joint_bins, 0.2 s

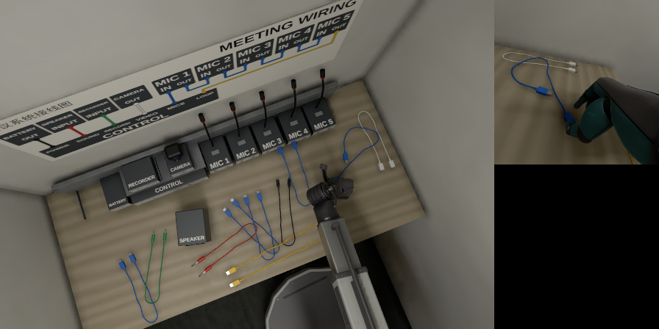R joints 12 73 140 -42 -71 127, 651 -250 48, 31 -14 -94, -47 -88 -3, 13, tips 15 25 122, 15 70 123, 6 36 87, -9 31 78, -18 32 70. Torso joints 699. Base. Camera 626 146 1404, 17 -7 -98, -42 -91 0

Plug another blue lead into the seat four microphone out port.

132 127 117 128 149 104 35 128 128 128 128 128 128 128 128 128 128 128 128 128 128 128 128 128 128 128
